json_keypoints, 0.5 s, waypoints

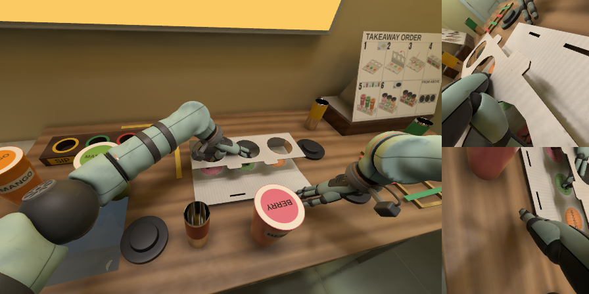R 312 -367 32, -37 -21 -90, 78 46 -43, 25, tips 46 87 62, 23 121 81, 3 128 86. L 537 -185 2, 0 -1 -100, 10 100 -1, 81, tips 14 25 95, 18 -101 97, 4 -105 95. Base. Head -17 31. Camera 198 -28 432, 68 -25 -69, -29 -96 7
{"right": {"points": [355.9, -341.1, 140.4, 294.2, -377.2, 41.5, 329.0, -356.5, 22.3], "thumb": [46.3, 87.1, 62.4], "index": [22.8, 120.7, 81.3], "middle": [3.5, 128.4, 86.0]}, "left": {"points": [537.7, -182.8, 122.2, 542.2, -134.5, 1.4, 532.6, -234.6, 2.9], "thumb": [13.6, 24.8, 94.8], "index": [18.0, -100.8, 96.7], "middle": [3.6, -104.9, 95.1]}, "base": [0.0, 0.0, 0.000], "head": [-0.301, 0.539]}

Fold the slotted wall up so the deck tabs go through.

{"right": {"points": [367.8, -342.1, 159.3, 305.8, -378.4, 60.4, 341.4, -357.3, 40.9], "thumb": [46.1, 87.1, 62.5], "index": [22.9, 120.8, 81.1], "middle": [3.5, 128.5, 85.9]}, "left": {"points": [538.6, -182.4, 116.5, 541.9, -133.7, -4.1, 533.9, -234.0, -2.9], "thumb": [13.0, 20.5, 97.0], "index": [17.9, -98.0, 98.5], "middle": [3.6, -102.6, 96.4]}, "base": [-0.1, 0.0, 0.000]}
